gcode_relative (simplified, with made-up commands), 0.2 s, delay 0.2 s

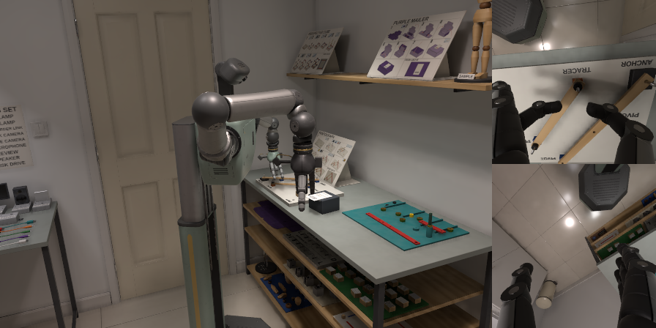R 377 -347 351, 0 -1 -100, 0 100 -1, 126, tips 0 -75 145, 23 74 147, 0 74 147, -23 74 147. L 116 706 90, 2 -3 -100, -40 92 -4, 33, tips 0 27 129, 23 -98 133, 0 -24 130, -23 -102 129. Base. Camera 477 -1530 800, -22 94 -27, 97 22 -5

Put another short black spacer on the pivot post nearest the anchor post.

T1 G91 G1 X1.0 Y0.4 Z-0.2
T2 G91 G1 X0.8 Y0.7 Z0.2 A0.0 B0.0 C0.0 S33.6
M100 (base) 10.2 5.4 -5.0
